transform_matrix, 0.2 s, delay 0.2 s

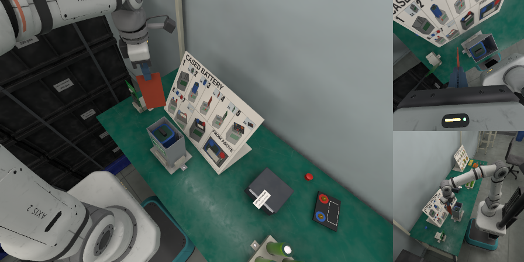R 439 199 1144, 0 0 -100, -55 -84 0, 0. Base. Camera 228 -207 1537, 37 35 -86, 69 -73 0
matrix: 0.836 -0.548 0.002 0.439 -0.548 -0.836 0.002 0.199 0.000 -0.002 -1.000 1.144; gripper: 0.000
base: 0.000 0.000 0.000

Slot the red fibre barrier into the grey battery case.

matrix: 0.988 -0.155 -0.003 0.399 -0.155 -0.988 -0.005 0.102 -0.002 0.005 -1.000 1.171
